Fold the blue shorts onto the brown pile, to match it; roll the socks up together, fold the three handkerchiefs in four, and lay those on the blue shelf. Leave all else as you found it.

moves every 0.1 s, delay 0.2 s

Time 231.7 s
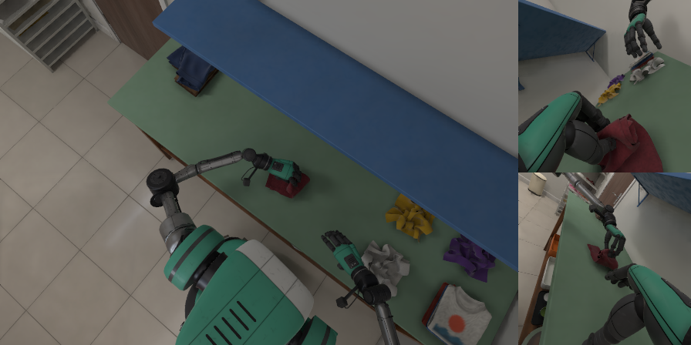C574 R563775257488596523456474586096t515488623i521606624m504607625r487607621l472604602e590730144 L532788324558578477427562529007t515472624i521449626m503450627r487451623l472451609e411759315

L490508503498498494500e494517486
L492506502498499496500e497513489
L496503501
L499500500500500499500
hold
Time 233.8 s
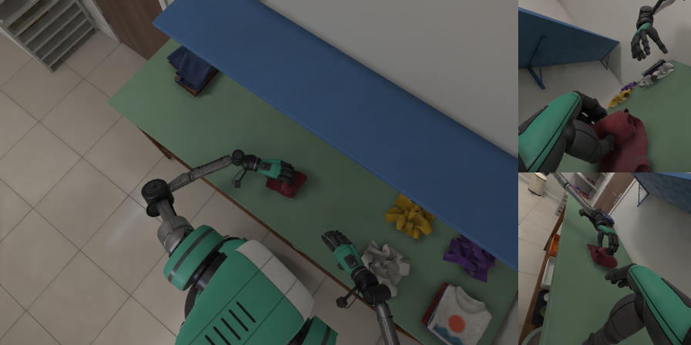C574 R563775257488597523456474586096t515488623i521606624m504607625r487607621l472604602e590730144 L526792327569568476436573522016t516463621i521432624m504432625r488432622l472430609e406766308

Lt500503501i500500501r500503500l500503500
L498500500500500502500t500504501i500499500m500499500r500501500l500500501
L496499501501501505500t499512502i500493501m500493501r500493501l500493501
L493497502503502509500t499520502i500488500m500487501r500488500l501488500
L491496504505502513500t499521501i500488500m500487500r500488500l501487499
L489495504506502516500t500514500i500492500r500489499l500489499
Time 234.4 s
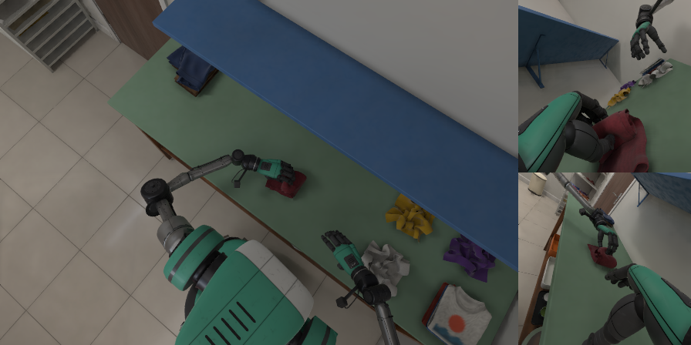C574 R563775257488597523456474586096t515488623i521606624m504607625r487607621l472604602e590730144 L525792327567570476433571523022t516468623i521430625m504431625r488433622l472431610e405764308

L490494504506502517500
L492493503506502517500r500496500
L495491502506501517500
L497488501507501516500
L499485500507502516500
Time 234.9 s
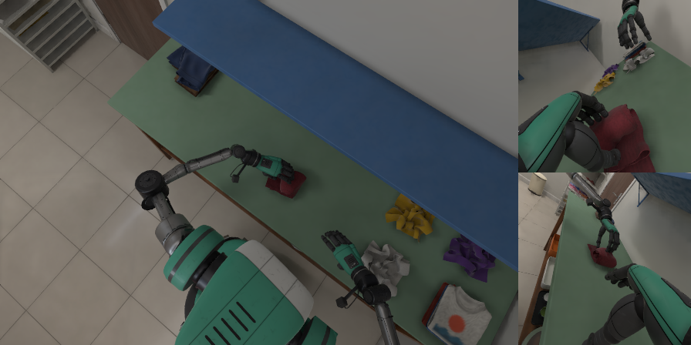C574 R563775257488597523456474586096t515488623i521606624m504607625r487607621l472604602e590730144 L520790329542589483417545532055t515488624i521418626m504418625r488417622l472416609e405752314

L501483499506502516500
L503482499506502516500
L506482499506502515500
L509482498506502513500
L509485497505501510500
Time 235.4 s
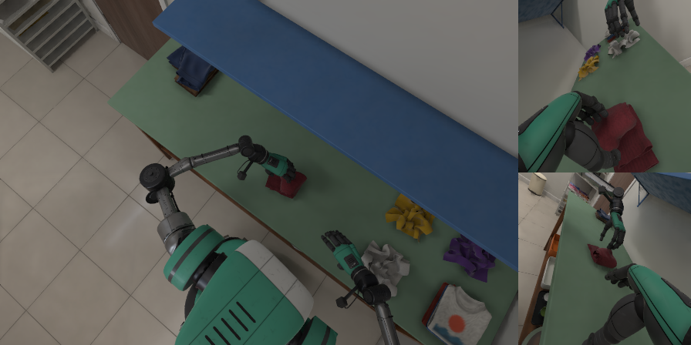C574 R563775257488597523456474586096t515488623i521606624m504607625r487607621l472604602e590730144 L519783329517598492409519538056t515489624i521418626m504418625r488417622l472415609e411750319

L508488497503501508500
L505493498502501505500
hold
hold
hold
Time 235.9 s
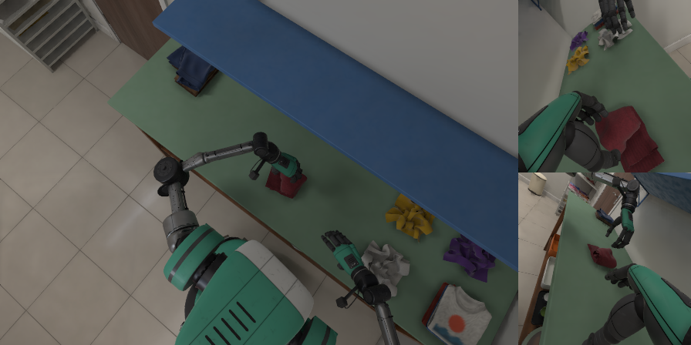C574 R563775257488597523456474586096t515488623i521606624m504607625r487607621l472604602e590730144 L522776329500600500409500541056t515489624i521418626m504418625r488417622l472415609e422749324

L505501499t500501500i500499500m500498500r500499500l500499500
L511504498500500501500
L516509497501500502500l500499500e516502505
L517513496501500503500
L516515496501500502500
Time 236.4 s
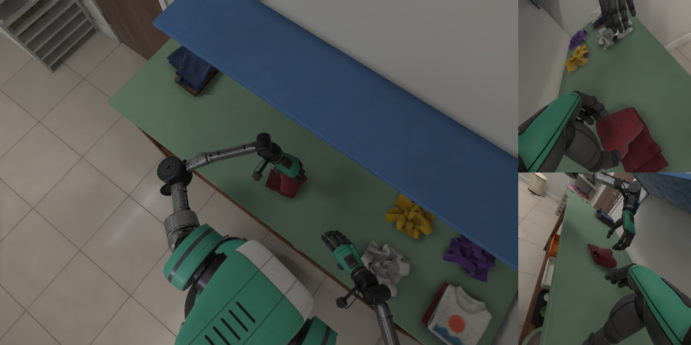C574 R563775257488597523456474586096t515488623i521606624m504607625r487607621l472604602e590730144 L526778328498600500409498541058t515489624i521417626m504416625r488416622l472414609e426750325

L512517497501500502500
L508519497
L504521497
L502521499
L500518499
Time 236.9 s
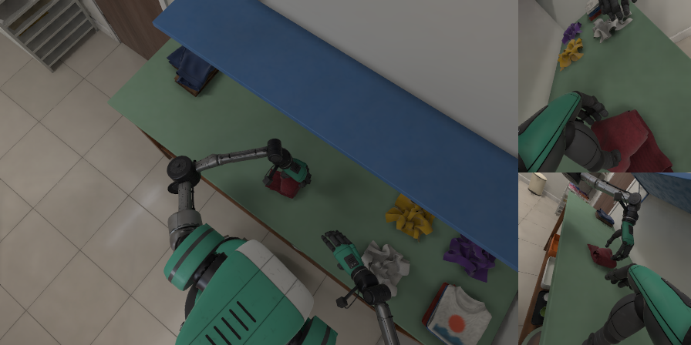C574 R563775257488597523456474586096t515488623i521606624m504607625r487607621l472604602e590730144 L531786326495600501409495541058t515489624i521417626m504416625r488416622l472414609e431753325

L500513500
L499510500
L500505500
Lt500501500
hold
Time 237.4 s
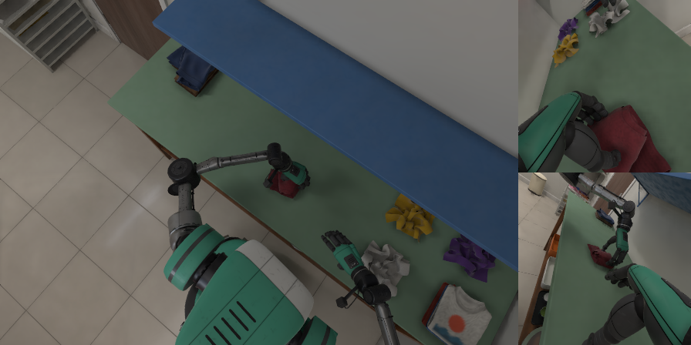C574 R563775257488597523456474586096t515488623i521606624m504607625r487607621l472604602e590730144 L531794326495600502409495541058t515489624i521417626m504416625r488416622l472414609e431756324

hold
hold
L500501500
L500502500
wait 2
L499501500t499500501
L499502500
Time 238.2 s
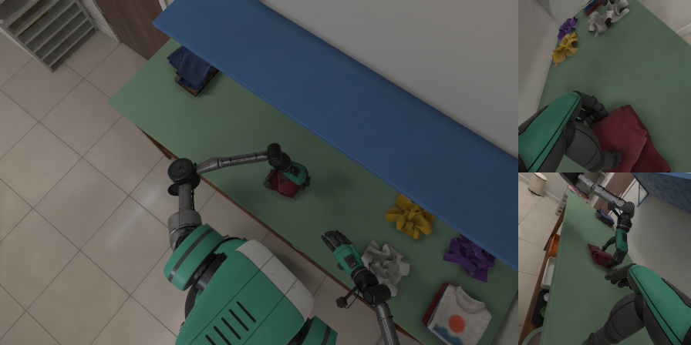C574 R563775257488597523456474586096t515488623i521606624m504607625r487607621l472604602e590730144 L531795326495600502409495541059t515490624i521417626m504416625r488416622l472414609e431756324

hold
L500502500
Lt500496499i500502499m500501500r500505500l500505500
Lt501489499i500506500m500503500
Lt501482497i500510499m500505499r500505500l500505500
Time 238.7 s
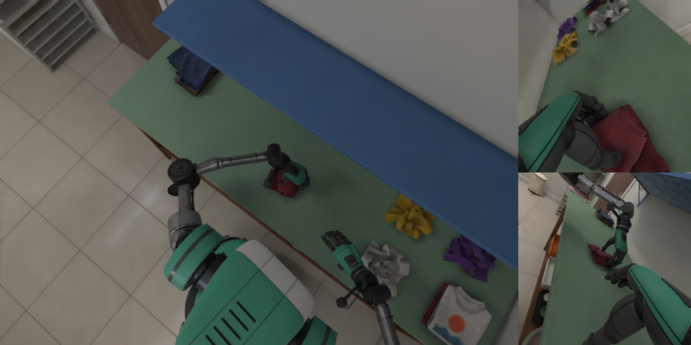C574 R563775257488596523456474586096t515488623i521606624m504607625r487607621l472604602e590730144 L531795326495600502409495541058t515490625i521417626m504416625r488416622l472414609e431756324

Lt501486498m500506499r500505500l500504500
Lt500492499i500506499m500506500r500507500l500506500
Lt500499500i500503500m500505500r500507500l500507500
Lt499502501m500503501r500506500l500506500
L500501500m500502501r500504500l500504500
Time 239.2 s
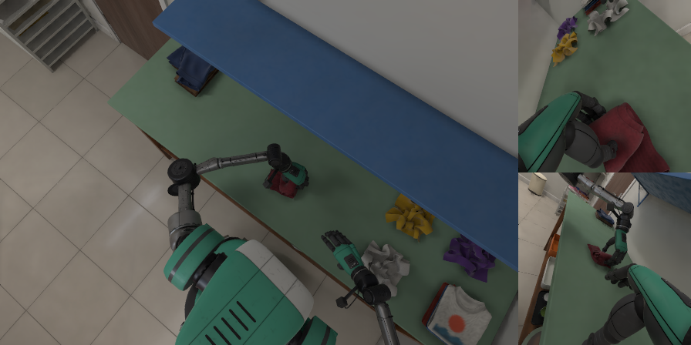C574 R563775257488597523456474586096t515488623i521606624m504607625r487607621l472604602e590730144 L531796326495600502409495541035t516476623i521427624m504424624r488426622l472424609e431756324

L500502500t500502501r500503500l500503500
Lt500501500m500502500
L500502500r500502500l500502500
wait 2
L499502500
hold
